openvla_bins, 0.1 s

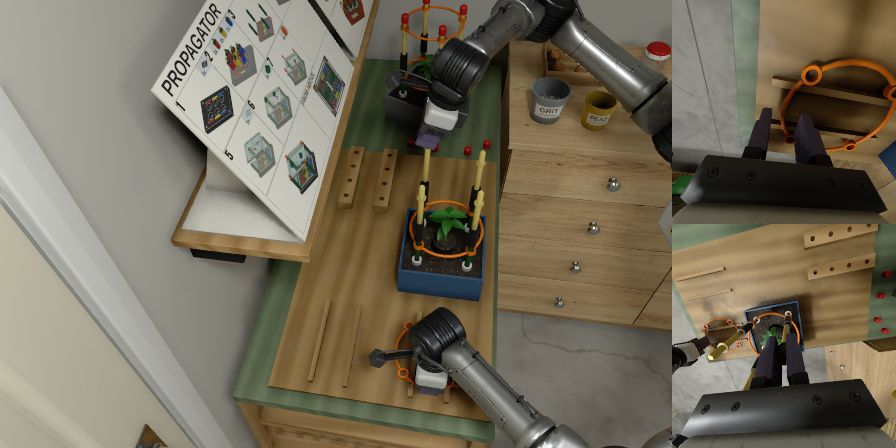R 175 -165 1087, -20 58 79, 20 -77 61, 10. L 179 295 1076, 6 63 77, 19 -77 61, 30. Base. Camera 1093, -7 -63 -77

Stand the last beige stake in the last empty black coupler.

128 129 130 128 128 128 0 128 128 128 128 128 128 82 128 128 128
